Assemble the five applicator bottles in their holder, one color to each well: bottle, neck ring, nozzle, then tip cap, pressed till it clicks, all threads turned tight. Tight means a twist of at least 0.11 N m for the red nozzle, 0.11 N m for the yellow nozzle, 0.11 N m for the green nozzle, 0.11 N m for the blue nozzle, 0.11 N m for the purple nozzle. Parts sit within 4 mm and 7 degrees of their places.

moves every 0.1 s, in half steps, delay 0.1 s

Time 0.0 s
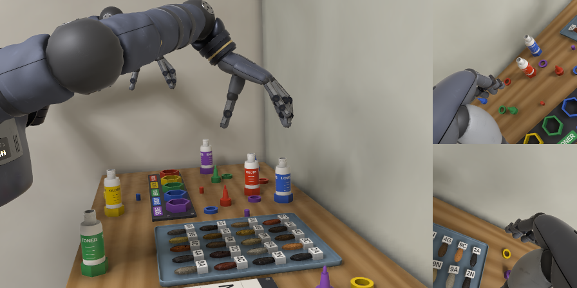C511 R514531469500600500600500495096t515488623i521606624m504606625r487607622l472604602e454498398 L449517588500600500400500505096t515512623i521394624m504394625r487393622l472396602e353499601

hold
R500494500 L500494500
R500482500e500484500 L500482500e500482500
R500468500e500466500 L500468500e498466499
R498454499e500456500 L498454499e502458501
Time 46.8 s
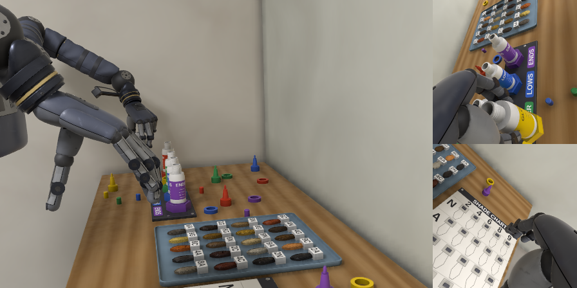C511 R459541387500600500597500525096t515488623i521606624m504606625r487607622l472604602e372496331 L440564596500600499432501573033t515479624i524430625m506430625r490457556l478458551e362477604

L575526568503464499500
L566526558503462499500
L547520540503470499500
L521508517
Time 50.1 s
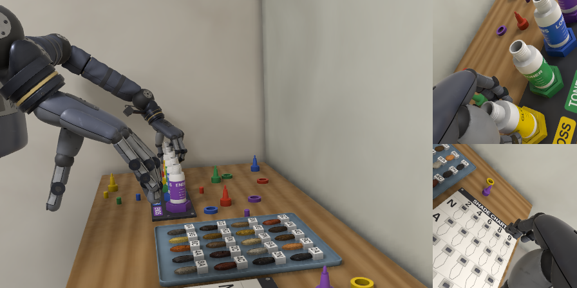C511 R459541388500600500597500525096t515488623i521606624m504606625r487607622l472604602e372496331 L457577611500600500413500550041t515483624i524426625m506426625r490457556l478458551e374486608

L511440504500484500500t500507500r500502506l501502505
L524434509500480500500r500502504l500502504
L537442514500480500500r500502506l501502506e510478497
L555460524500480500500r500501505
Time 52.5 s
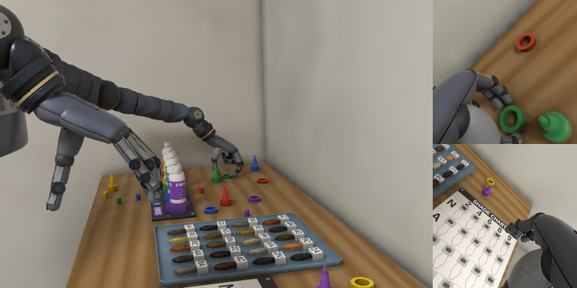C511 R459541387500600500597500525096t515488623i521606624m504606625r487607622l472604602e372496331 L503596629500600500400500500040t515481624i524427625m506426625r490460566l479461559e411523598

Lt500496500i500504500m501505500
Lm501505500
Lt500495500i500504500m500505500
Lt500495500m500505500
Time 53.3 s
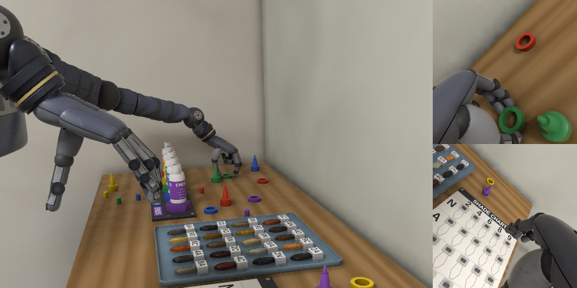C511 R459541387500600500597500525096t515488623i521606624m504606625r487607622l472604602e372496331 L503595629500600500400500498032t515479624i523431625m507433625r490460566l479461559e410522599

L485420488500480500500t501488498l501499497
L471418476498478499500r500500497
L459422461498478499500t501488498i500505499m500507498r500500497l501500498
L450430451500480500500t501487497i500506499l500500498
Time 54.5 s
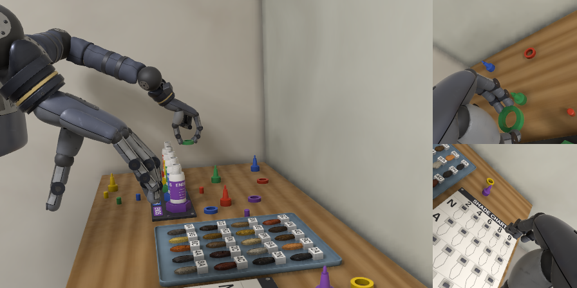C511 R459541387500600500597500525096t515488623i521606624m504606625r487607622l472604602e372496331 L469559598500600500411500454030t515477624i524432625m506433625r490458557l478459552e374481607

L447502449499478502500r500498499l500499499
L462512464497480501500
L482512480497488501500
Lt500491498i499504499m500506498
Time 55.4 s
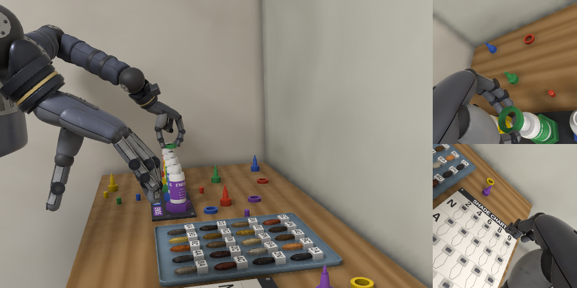C511 R459541387500600500597500525096t515488623i521606624m504606625r487607622l472604602e372496331 L460561589500600500418500442030t515478624i523432625m506433625r490457556l478458551e372480607

L501512498
L500512500
L500512500
L500512500
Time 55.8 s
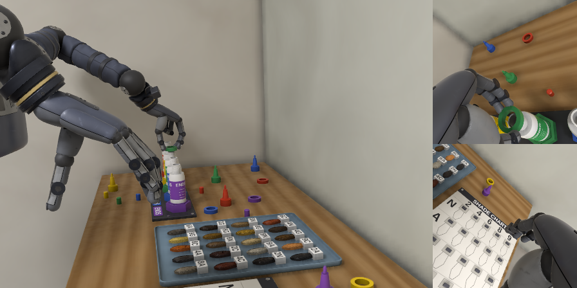C511 R459541387500600500597500525096t515488623i521606624m504606625r487607622l472604602e372496331 L460563589500600500418500442030t515478624i523432625m506433625r490457556l478458551e373481607

L500510500
L500510500
L500512500
L500512500
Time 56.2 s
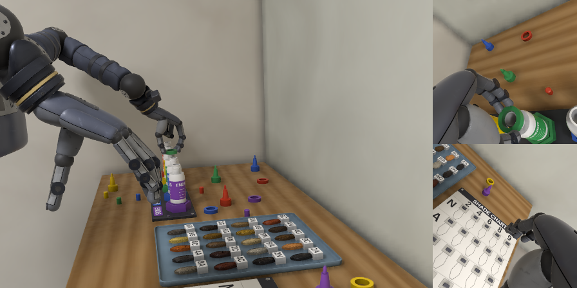C511 R459541387500600500597500525096t515488623i521606624m504606625r487607622l472604602e372496331 L460566589500600500418500442030t515478624i523432625m506433625r490457556l478458551e374482607

L500510500
L500510500
L500512500
L500512500
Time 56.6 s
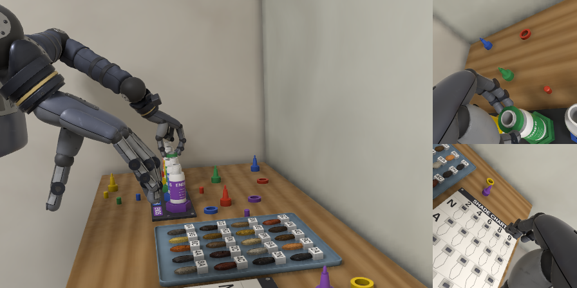C511 R459541387500600500597500525096t515488623i521606624m504606625r487607622l472604602e372496331 L460568589500600500418500442030t515478624i523432625m506433625r490457556l478458551e375483608

L500510500
L500506500
hold
hold
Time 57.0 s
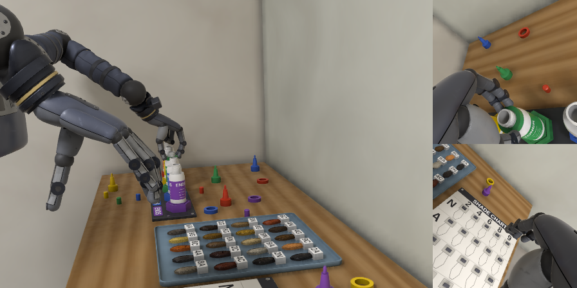C511 R459541387500600500597500525096t515488623i521606624m504606625r487607622l472604602e372496331 L461570589500600500418500442030t515478624i523432625m506433625r490457556l478458551e376484608

L500504500t500495499i500502499m500502499
Lt501500500i500500501m500501500
Lt500501500i500498500m500498500
L500502500t500502500i500497500m500497500
L500496500t500504500i500496500m500496500
L500486500t500507500i500491500m500490500r500501502l500501501
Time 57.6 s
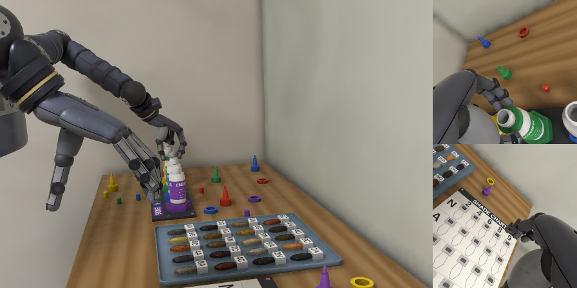C511 R459541387500600500597500525096t515488623i521606624m504606625r487607622l472604602e372496331 L461570589500600500418499442036t515481624i523429625m506430625r490457556l478458551e376484608

L502464501t500509500i500488500m500487500r500504504l501503503
L506448500t500506500r500501505l501503504
L518448505r500501503l500501504
L533460509500498500500r500499505l500500503
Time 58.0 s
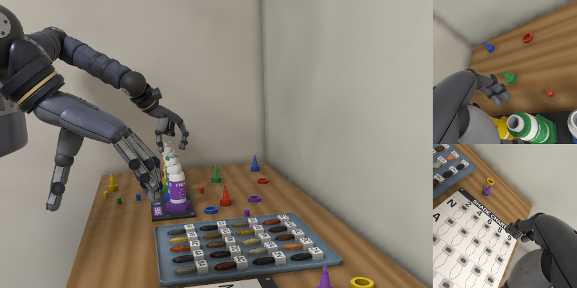C511 R458541387500600500597500525096t515488623i521606624m504606625r487607622l472604602e372496331 L462561590500600500418500442056t514489624i523418625m506417625r490459560l478461555e374481607

L556478515
L577494523l501500502
L591510527r500500502
L597524527501498498500l500500502
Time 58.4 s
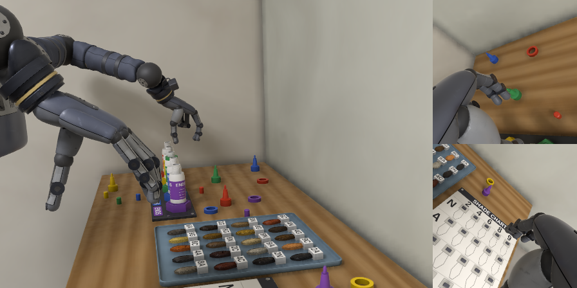C511 R459541387500600500597500525096t515488623i521606624m504606625r487607622l472604602e372496331 L477559594499600499419499442057t514489624i523418625m506417625r490459564l479460557e384491609

L597532527r500501501l500500502
L595536526r500501501
L595540526
L595544526503498499500e577564472
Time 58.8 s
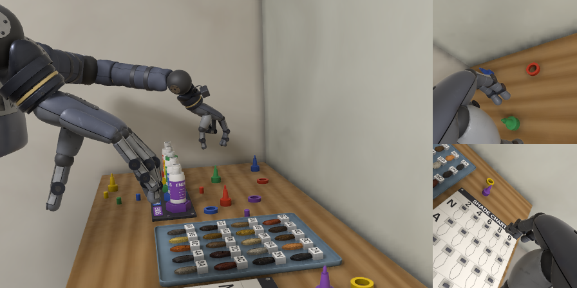C511 R459541387500600500597500525096t515488623i521606624m504606625r487607622l472604602e372496331 L498566600500600499419499441057t514489624i523418625m506417625r490460566l478460559e400507606

L592548527e582554465
L593548525
L591548527
L587548525
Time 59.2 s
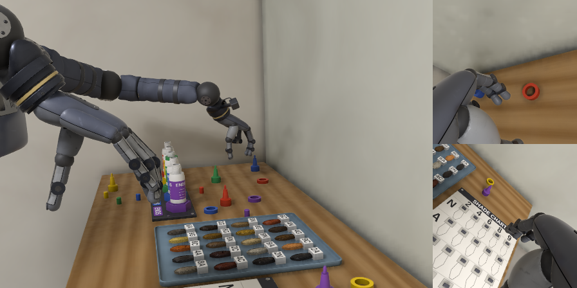C511 R459541387500600500597500525096t515488623i521606624m504606625r487607622l472604602e372496331 L518577605499600499420499440057t515489624i523418625m506417625r490460566l478460559e418518597

L577544523
L566536519501498498500
L538520513
L513506505
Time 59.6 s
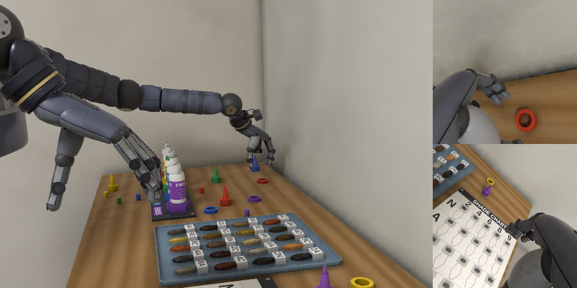C511 R459541387500600500597500525096t515488623i521606624m504606625r487607622l472604602e372496331 L531584608499600499420498440057t515489624i523418625m506417625r490460566l478460559e432523585

hold
hold
hold
hold
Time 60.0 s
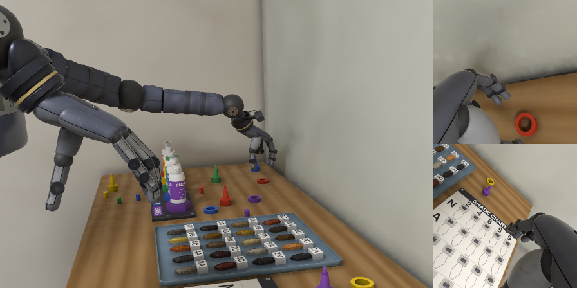C511 R458541387500600500597500525096t515488623i521606624m504606625r487607622l472604602e372496331 L531584609500600499420500440057t515489624i523418625m506417625r490460566l478460559e432523585

L500528500t500494500i500505500m500505500
L498554499
L499556497i500505500
L500540500t500496500i500505500m500504500
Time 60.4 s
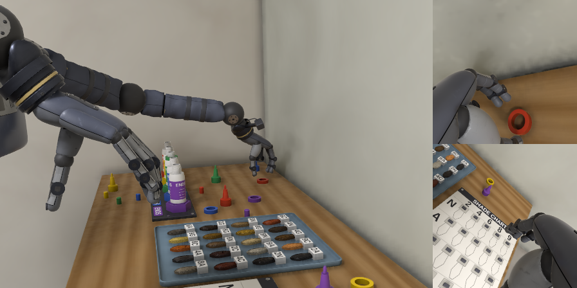C511 R459541387500600500597500525096t515488623i521606624m504606625r487607622l472604602e372496331 L531593609500600499420499440047t515484624i523422625m506422625r490460566l478460559e434527583

L500526500t500496500m500504500
L500516500i500505500m500504500
Lt500496500i500504500m500504500
Lt500496500i500504500m500504500
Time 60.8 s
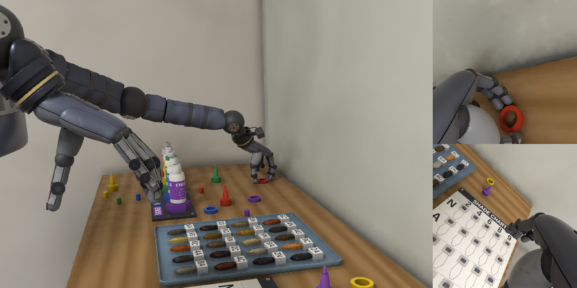C511 R458541387500600500597500525096t515488623i521606624m504606625r487607622l472604602e372496331 L531596609500600499420500440039t514481624i523428625m506426625r490460566l478460559e435528581

L500504500t501496500i500504500m500504500
Lt501495500i500504500m500504500
Li500504500m500504500
Lt501495500i500505500m500504500
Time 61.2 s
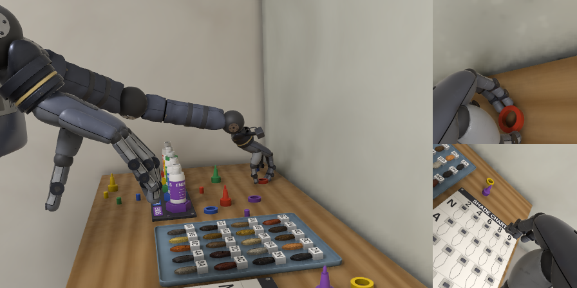C511 R458541387500600500597500525096t515488623i521606624m504606625r487607622l472604602e372496331 L531596609500600499420500440033t515479625i524431625m506431625r490460566l478460559e435528581

L499500502t501500500i500499500m500504500
L490474505502496501500t501496499i500501499m501500500
L477444508502492501500t501490498i500504499m500502499r500500499l501500499
L456424515501492498500t500485497i499507499m500504498r500500497l501500497e446464563
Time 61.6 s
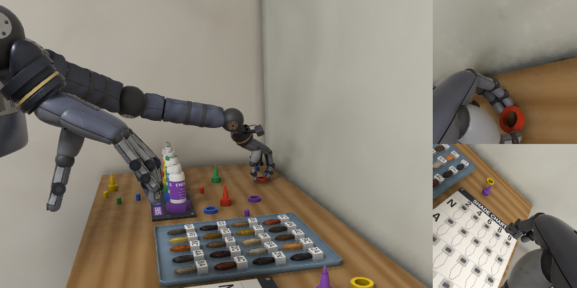C511 R459541387500600500597500525096t515488623i521606624m504606625r487607622l472604602e372496331 L529591610500600500422500437031t515478624i524432625m507432625r490460566l479460559e431526585

L434424520500492500500t500484497i499508499m499507498e428456569
L419432526499492502500i499508498r500500497
L414442529497492501500i499509498m500507498r500500497l500500498
L409448529498492499500l500500498
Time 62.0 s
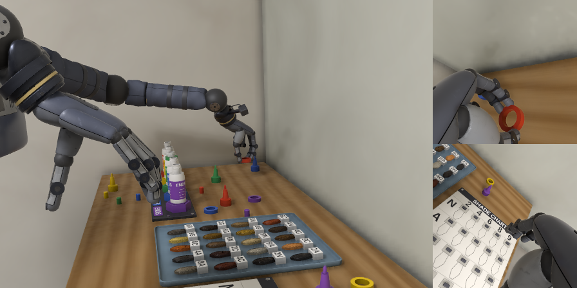C511 R459541387500600500597500525096t515488623i521606624m504606625r487607622l472604602e372496331 L513576615500600501426501433029t514477624i524432626m506433625r490460562l479460556e414517599

L407452528498492499500r500500497l500499498
L405458530499492502500
L402460531499492502500t502485497r500499497l500499498
L402464531497492501500
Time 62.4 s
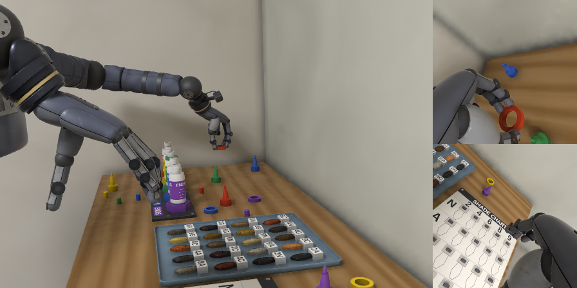C511 R459541387500600500597500525096t515488623i521606624m504606625r487607622l472604602e372496331 L493567621500600501430501428029t515477624i524432626m506433625r490460559l479459554e396503607

L402468533497492501500
L402472533499492502500r500499498l500499498
L400476532500492500500
L402480533500492500500t501490498i499506498m500504498e428426487
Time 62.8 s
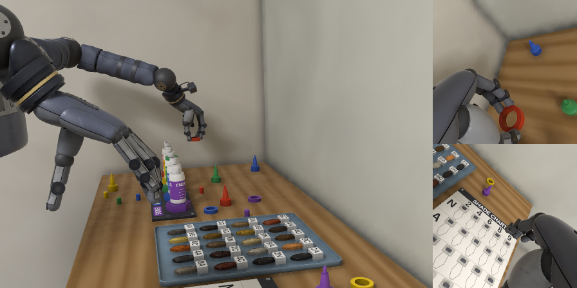C511 R459541387500600500597500525096t515488623i521606624m504606625r487607622l472604602e372496331 L471561628500600501435501424029t515477625i524432626m506433625r490458557l478458551e379485608

L405486530499492502500r499499499
L422500525499492502500
L442510518497492501500r499499500
L470508510
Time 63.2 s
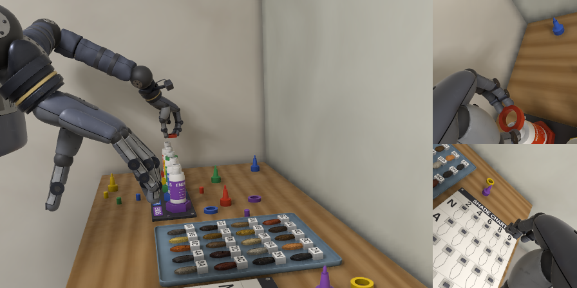C511 R458541387500600500597500525096t515488623i521606624m504606625r487607622l472604602e372496331 L454560633500600500439500420029t515477625i524432625m506433625r490458556l478458551e368474605

L492504503500498500500
L500502500
hold
hold
L502504501
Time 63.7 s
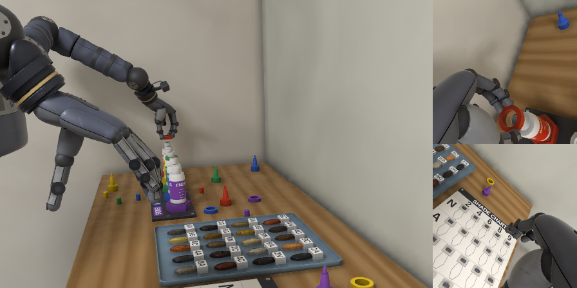C511 R459541387500600500597500525096t515488623i521606624m504606625r487607622l472604602e372496331 L453561634500600500440500420029t515477625i524432625m506433625r490457556l478458551e367474604

L502508501
L500512500
L500512500
L500512500
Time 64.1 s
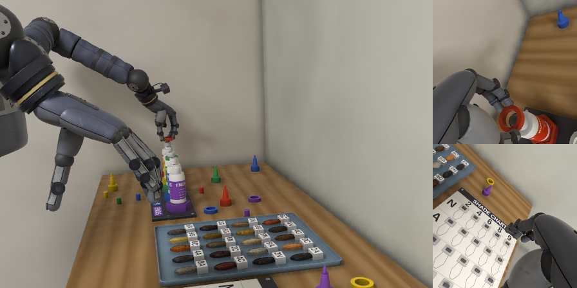C511 R459541387500600500597500525096t515488623i521606624m504606625r487607622l472604602e372496331 L453563634500600500440500420029t515477625i524432625m506433625r490457556l478458551e368475605

L500510500
L500510500
L500512500
L498512499
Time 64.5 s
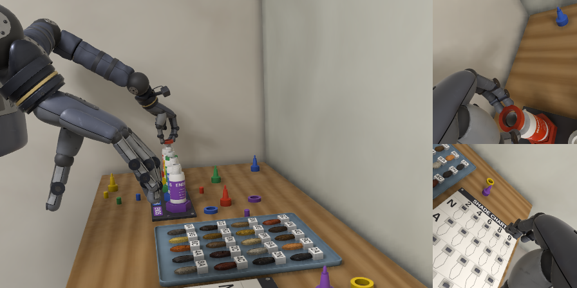C511 R459541387500600500597500525096t515488623i521606624m504606625r487607622l472604602e372496331 L453565634500600500440500420029t515477625i524432625m506433625r490457556l478458551e369476605

L500512500
L501512498
L500512500
L500510500
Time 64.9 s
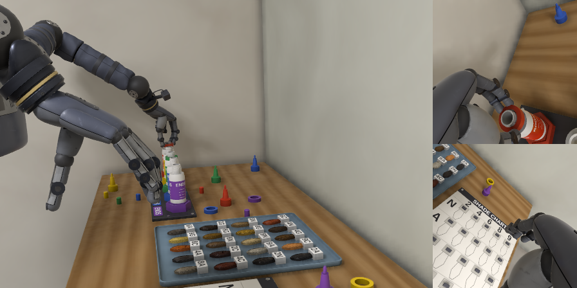C511 R459541387500600500597500525096t515488623i521606624m504606625r487607622l472604602e372496331 L453568634500600500440500420029t515477625i524432625m506433625r490457556l478458551e370477606

L500510500
L500510500
hold
hold
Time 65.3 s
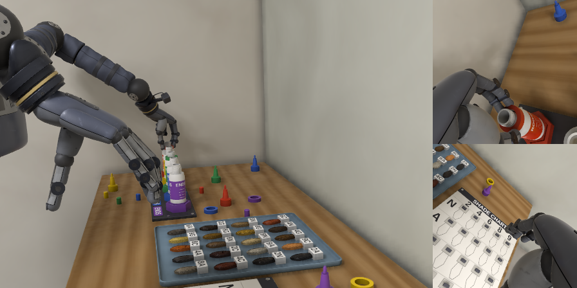C511 R459541387500600500597500525096t515488623i521606624m504606625r487607622l472604602e372496331 L453570634500600500440500420030t515477624i524432625m506433625r490457556l478458551e371478606

L500504500t500492498i499504499m500503499
Lt500498500i500501500m500501500
Lt500501500i500499500m500499500
Lt500502500i500498500m500498500
L500498500t500503500i500496500m500496500
L501488498500502500500t500504500i500495500m500495500
L505472491500516500500t500511500i500488500m500487500r500501504l500500503
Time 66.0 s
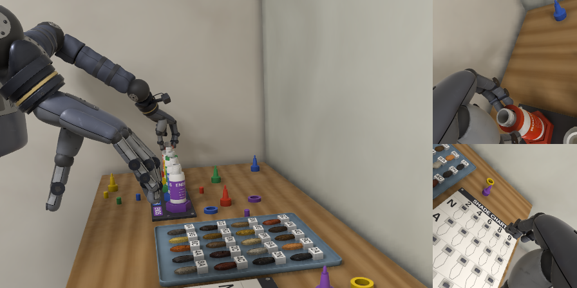C511 R459541388500600500597500525096t515488623i521606624m504606625r487607622l472604602e372496331 L453570634500600500440500420036t515480625i524429625m506430625r490457556l478458551e370477606

L514462482500532500500t500509500l501502505
L527458463500538500500r500502507l501503504
L543462446500538500500t500501500l501502504
L555474431500538500500i500499500m500499501r500501505l500500503
